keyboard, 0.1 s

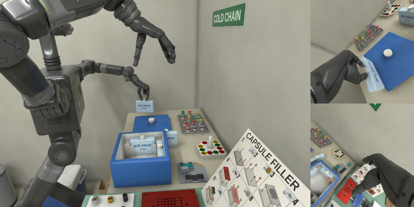R -13 98 636, 0 100 0, 97 0 24, 96, tips 15 -12 123, 21 106 124, 4 106 125, -13 107 122, -28 104 102. L -105 462 1291, 0 100 0, -99 0 14, 10, tips 15 -28 124, 15 -61 125, 6 -45 65, -10 -41 57, -21 -40 52. Base. Camera 628, -2 36 93, 100 6 0

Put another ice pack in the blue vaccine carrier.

L> a3 r8 s23 e4 x10 middle 0 -1 -2 ring -1 -1 -1
